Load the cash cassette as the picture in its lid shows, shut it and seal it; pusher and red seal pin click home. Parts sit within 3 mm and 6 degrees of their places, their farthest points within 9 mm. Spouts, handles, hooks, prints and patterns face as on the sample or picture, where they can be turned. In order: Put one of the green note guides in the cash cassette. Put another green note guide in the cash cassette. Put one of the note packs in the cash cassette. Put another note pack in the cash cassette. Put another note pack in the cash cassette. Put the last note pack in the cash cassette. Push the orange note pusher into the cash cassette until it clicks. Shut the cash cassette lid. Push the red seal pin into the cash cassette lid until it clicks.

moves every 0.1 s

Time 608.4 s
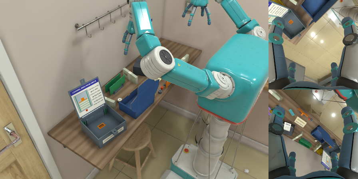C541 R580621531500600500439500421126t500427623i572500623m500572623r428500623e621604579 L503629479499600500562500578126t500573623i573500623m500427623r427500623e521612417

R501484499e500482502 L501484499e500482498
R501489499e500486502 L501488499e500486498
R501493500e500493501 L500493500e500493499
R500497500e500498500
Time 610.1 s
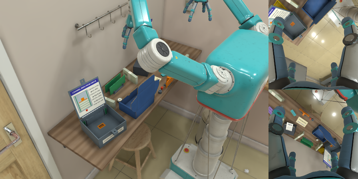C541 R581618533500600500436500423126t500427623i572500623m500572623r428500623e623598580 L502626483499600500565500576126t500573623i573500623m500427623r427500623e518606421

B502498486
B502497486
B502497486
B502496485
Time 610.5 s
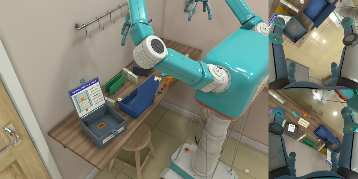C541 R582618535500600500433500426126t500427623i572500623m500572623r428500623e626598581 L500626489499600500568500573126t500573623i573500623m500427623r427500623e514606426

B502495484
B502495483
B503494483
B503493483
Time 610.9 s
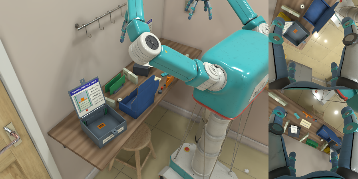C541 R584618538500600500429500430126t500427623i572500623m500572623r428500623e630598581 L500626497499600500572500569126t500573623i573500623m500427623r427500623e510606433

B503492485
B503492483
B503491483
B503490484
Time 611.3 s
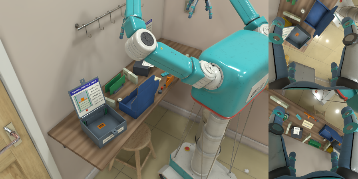C541 R585618541500600500425500434126t500427623i572500623m500572623r428500623e634598581 L499626504499600500576500565126t500573623i573500623m500427623r427500623e506606439

B504490484
B504489484
B504488486
B504488486
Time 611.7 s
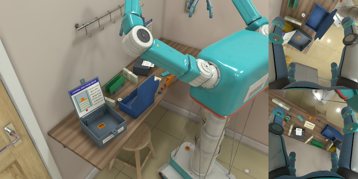C541 R587618543500600500422500437126t500427623i572500623m500572623r428500623e638598581 L499626510499600500579500562126t500573623i573500623m500427623r427500623e503606445

B505487487
B505486488
B504486491
B504485491
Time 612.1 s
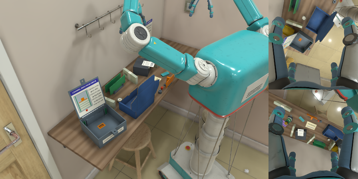C541 R588618545500600500420500440126t500427623i572500623m500572623r428500623e640598581 L499626515499600500581501559126t500573623i573500623m500427623r427500623e501606450

B505485490
B505485493
B504484497
B504484498
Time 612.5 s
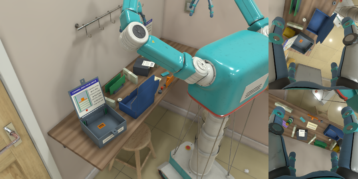C541 R589618546500600500419500442126t500427623i572500623m500572623r428500623e642598581 L499626518499600500582500557126t500573623i573500623m500427623r427500623e500606453

hold
hold
B500500500
hold
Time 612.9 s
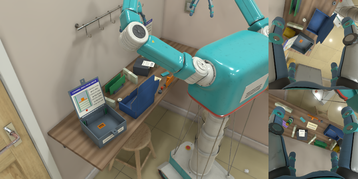C541 R589618546500600500419500442126t500427623i572500623m500572623r428500623e642598580 L499626518499600501582500557126t500573623i573500623m500427623r427500623e500606453

hold
hold
hold
hold
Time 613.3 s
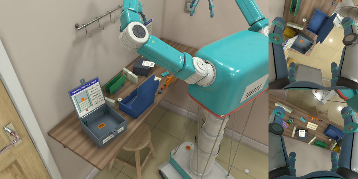C541 R589618546500600500418500442126t500427623i572500623m500572623r428500623e642598581 L500626518499600501582500557126t500573623i573500623m500427623r427500623e500606453

hold
hold
hold
hold
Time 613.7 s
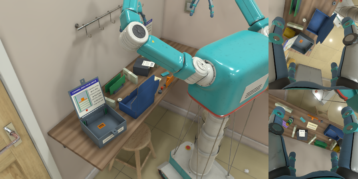C541 R589618546500600500419500442126t500427623i572500623m500572623r428500623e642598581 L500626518499600501582500557126t500573623i573500623m500427623r427500623e500606454

B500500500
hold
hold
hold
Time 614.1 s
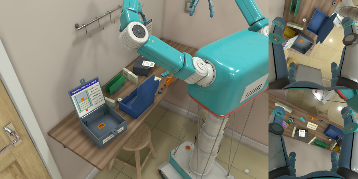C541 R589618546500600500419500442126t500427623i572500623m500572623r428500623e642598581 L500626518499600501582500557126t500573623i573500623m500427623r427500623e500606453

hold
L500504500500495500500t500497500i497500500m500503500r503500500e501499496
L500511500500489500500t500489500i489500500m500511500r511500500e501498493
L500518500501483500500t500488500i488500500m500512500r512500500e499502491
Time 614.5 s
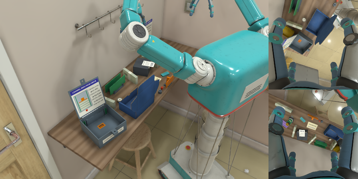C541 R589618546500600500419500442126t500427623i572500623m500572623r428500623e642598581 L499628518499600500577500563125t500569623i569500624m500431624r431500624e500606452

L499523500501478499500t500489500i489500500m500511500r511500500e497506491
L498526500500475499500t500493500i489500500m500511500r511500500
L498526501500473499500t500494500i489500500m500511500r511500500
L499526501501473499500i489500500m500511500r511500500
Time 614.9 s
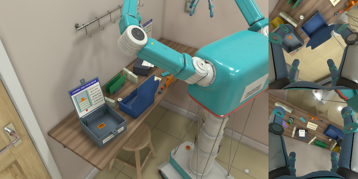C541 R589618546500600500419500442126t500427623i572500623m500572623r428500623e642598581 L498640519500600501549499587098t500557624i555500624m500445624r445500624e498609449

L499526501501473499500t500495500i489500500m500511500r511500500
L499525500500473499500t500493500i489500500m500511500r511500500
L499524501500472499500t500492500i489500500m500511500r511500500
L499524501500472499500t500491500i488500500m500512500r512500500
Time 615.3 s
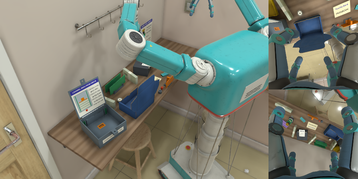C541 R589618546500600500419500442126t500427623i572500623m500572623r428500623e642598581 L498651520501600502510498600079t500550624i542500624m500458624r458500624e497612447

L498524501500473499500t500491500i488500500m500512500r512500500
L498523501500473499500t500492500i488500500m500512500r512500500
L499523501500473499500t500489500i487500500m500513500r513500500
L499522501500473499500t500488500i487500500m500513500r513500500
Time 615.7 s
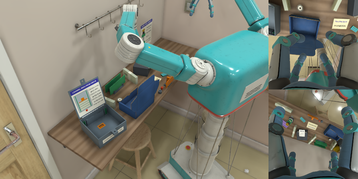C541 R589618546500600500419500442126t500427623i572500623m500572623r428500623e642598581 L497662520502600502469498595055t500539624i529500624m500471624r471500624e495615446

L499522501500473499500t500487500i494500500m500506500r506500500
L498522501500473499500t500487499i494500499m500506499r506500499
L498523501499472499500t500495499i494500498m500506498r506500498
L499522501499472499500t500489495i480500491m500520491r520500491e499502502
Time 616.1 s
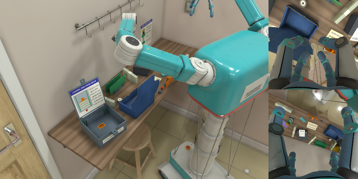C541 R589618546500600500419500442126t500427623i572500623m500572623r428500623e642598581 L496673521503600503433500574032t500525623i521500623m500479623r479500623e494617447

L499522501500473499500t500495500i499500500m500501500r501500500e499501502
L498521501500473499500t500490496i488500494m500512494r512500494
L498522501499473499500t500502502i509500504m500491504r491500504
L498522501499473498500t500501502
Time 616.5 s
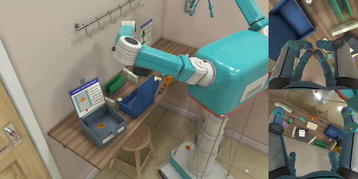C541 R589618546500600500419500442126t500427623i572500623m500572623r428500623e642598581 L495683522504600503409502541014t500517620i511500619m500489619r489500619e493619448

L498522501500473498500
L498522501500472499500
L498521502499472499500
L498521502499473498500
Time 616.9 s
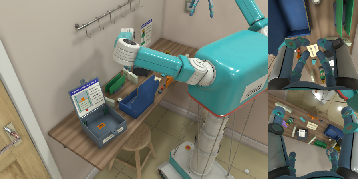C541 R589618546500600500419500442126t500427623i572500623m500572623r428500623e642598581 L494694523505600504400505500026t500520623i519500623m500481623r481500623e492621450

L497522502499473498500e499503508
L496522503499473499500
L497521503499473499500
L496522503499473498500
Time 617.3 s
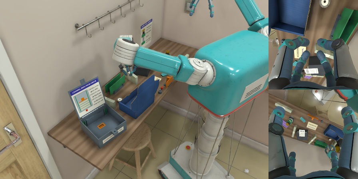C541 R589618546500600500419500442126t500427623i572500623m500572623r428500623e642598581 L492704524505600505409507460026t500520623i520500623m500480623r480500623e491623454

L494522504499473498500
L493521506499473498500
L492520507499472498500
L489519508499472499500
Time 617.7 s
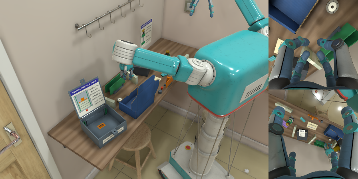C541 R589618546500600500419500442126t500427623i572500623m500572623r428500623e642598581 L489714527507600506433509426026t500520623i520500623m500480623r480500623e490628459

L487517510498473499500
L485514512498473498500
L483512515499473498500e502506522
L481511515499473498500e503505523
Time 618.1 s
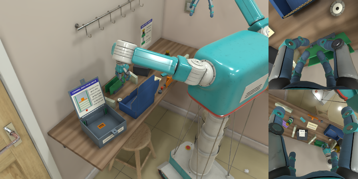C541 R589618546500600500419500442126t500427623i572500623m500572623r428500623e642598581 L482721533508600506469508405026t500520623i520500623m500480623r480500623e490631467

L481509516499474498500e502510521
L481510515499474498500
L482510514498476499500
L487508511499482499500
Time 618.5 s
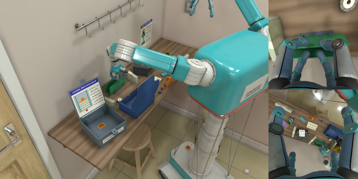C541 R589618546500600500419500442126t500427623i572500623m500572623r428500623e642598581 L474726540508599506508506401026t500520623i520500623m500480623r480500623e491637477

L492506507500489499500
L496502502500495500500
hold
L500498499500500500500
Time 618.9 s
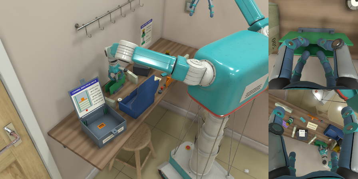C541 R589618546500600500419500442126t500427623i572500623m500572623r428500623e642598581 L472728542508599507519505402026t500520623i520500623m500480623r480500623e492639479

hold
hold
L501499499
hold
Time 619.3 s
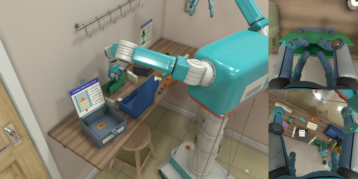C541 R589618546500600500419500442126t500427623i572500623m500572623r428500623e642598581 L472728542509599507519505402026t500520623i520500623m500480623r480500623e492639479

L501500499
L501501498
L502503498501500501500
L502503498
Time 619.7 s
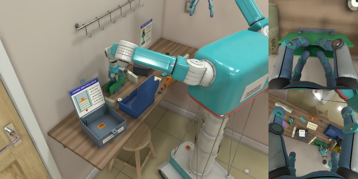C541 R589618546500600500419500442126t500427623i572500623m500572623r428500623e642598581 L472729541508599507519506402026t500520623i520500623m500480623r480500623e491640479

L502503499
L501503499500499500500
L500504500
L500504500
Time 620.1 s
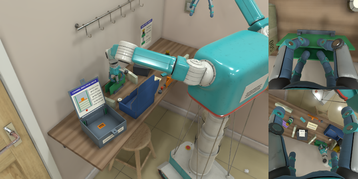C541 R589618546500600500419500442126t500427623i572500623m500572623r428500623e642598581 L472732541508599508520506402026t500520623i520500623m500480623r480500623e491641479

L501503500
L501503499
L501503499
L501504499
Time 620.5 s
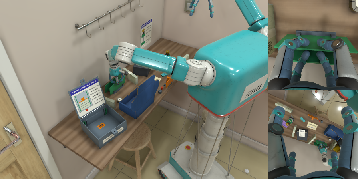C541 R589618546500600500419500442126t500427623i572500623m500572623r428500623e642598581 L472734541508599508520506402026t500520623i520500623m500480623r480500623e491642480

hold
L500500499
hold
hold
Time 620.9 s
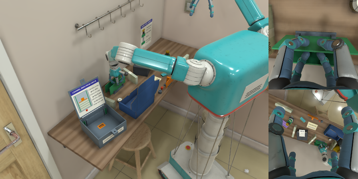C541 R589618546500600500419500442126t500427623i572500623m500572623r428500623e642598581 L472735541508599508520506402026t500520623i520500623m500480623r480500623e491643480

hold
hold
hold
L501497499
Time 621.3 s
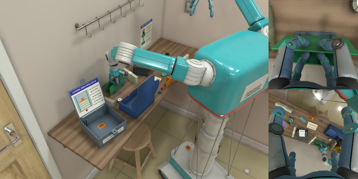C541 R589618546500600500419500442126t500427623i572500623m500572623r428500623e642598581 L472735541508599508520506402026t500520623i520500623m500480623r480500623e491643480

hold
hold
L501498499
hold
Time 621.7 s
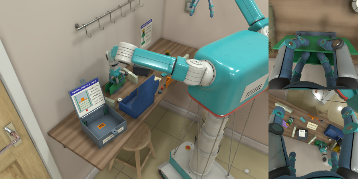C541 R589618546500600500419500442126t500427623i572500623m500572623r428500623e642598581 L472734541508599508520506402026t500520623i520500623m500480623r480500623e491642480

Lt500495500i496500500m500504500r504500500
Lt500494500i495500500m500505500r505500500
Li495500500m500505500r505500500
Lt500494500i495500500m500505500r505500500
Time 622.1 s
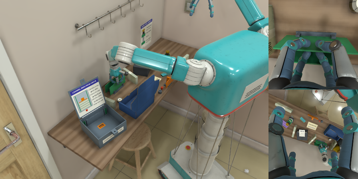C541 R589618546500600500419500442126t500427623i572500623m500572623r428500623e642598581 L472734541508599508520506402017t500515623i516500623m500484623r484500623e491642480

Lt500494500i495500500m500505500r505500500
Lt500494500i495500500m500505500r505500500
Lt500494500i494500500m500506500r506500500
Lt500499500i494500500m500506500r504500500
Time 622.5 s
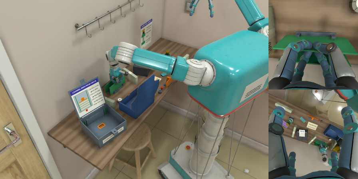C541 R589618546500600500419500442126t500427623i572500623m500572623r428500623e642598581 L472734541508599508520506402007t500509624i511500624m500488624r488500624e491642480

Lt500500499i494500499m500501499r500500499
Lt500492496i492500496m500510495r510500495
Lt500480488i477500483m500525483r525500483
Lt500472479i466500469m500536469r536500469
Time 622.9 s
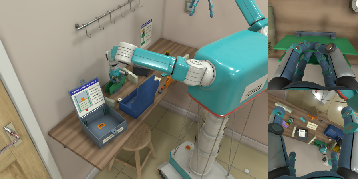C541 R589618546500600500419500442126t500427623i572500623m500572623r428500623e642598581 L472734541508599508520506402004t500507623i508500623m500490624r490500623e491642480

Lt500471477i464500465m500538464r538500465
Li465500466
Lm500536465r536500466
hold
hold
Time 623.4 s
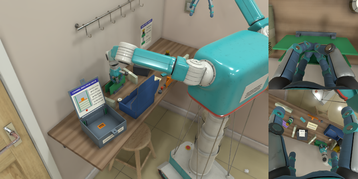C541 R589618546500600500418500442126t500427623i572500623m500572623r428500623e642598581 L472734541508599508520506402001t500506623i507500623m500492623r491500623e491642480

L501491499
L501484499
L500480499
L501478498500501500500
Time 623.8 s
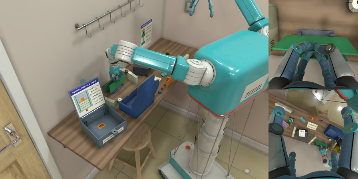C541 R589618546500600500418500442126t500427623i572500623m500572623r428500623e642598581 L472729541508599508520506402001t500506623i507500623m500492623r491500623e491639478

L503478490500507500500
L503478480501514501500
L505479471501520502500
L507480466500525503500
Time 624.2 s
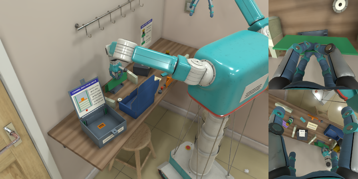C541 R589618546500600500419500442126t500427623i572500623m500572623r428500623e642598581 L474720534507599507500507400001t500506623i507500623m500492623r491500623e490632469

L509480466500528503500
L509480469500528502500
L508480472500528502500
L507480473500528502500
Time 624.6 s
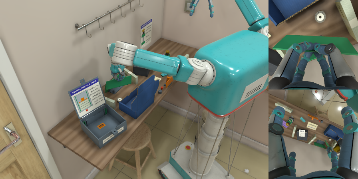C541 R589618546500600500419500442126t500427623i572500623m500572623r428500623e642598581 L477712520505600505459507409001t500506623i507500623m500492623r491500623e490626454

L506480472500528501500
L504482472500527501500
L501485471500527502500
L498488469500528502500
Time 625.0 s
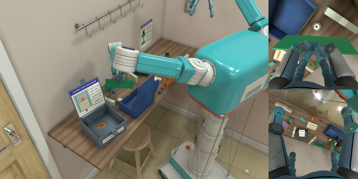C541 R589618546500600500419500442126t500427623i572500623m500572623r428500623e642598581 L478705507504600503425505434001t500506623i507500623m500492623r491500623e492624440

L495490468499528501500
L494491467499528501500
L493492465500528501500
L492492463499528501500
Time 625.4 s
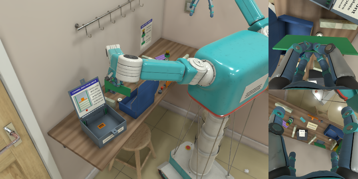C541 R589618546500600500419500442126t500427623i572500623m500572623r428500623e642598581 L476701493503600501404503471001t500506623i507500623m500492623r491500623e496626426

L492491460499527501500
L493491458499525500500
L494497460499516500500
L496505466t500473478i465501465r536501467
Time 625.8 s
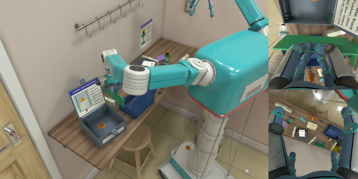C541 R589618546500600500419500442126t500427623i572500623m500572623r428500623e642598581 L472699475501600498400501504001t500506623i507500623m500492623r491500623e503628412

L498517475
L498526483
L499526491
L500520497
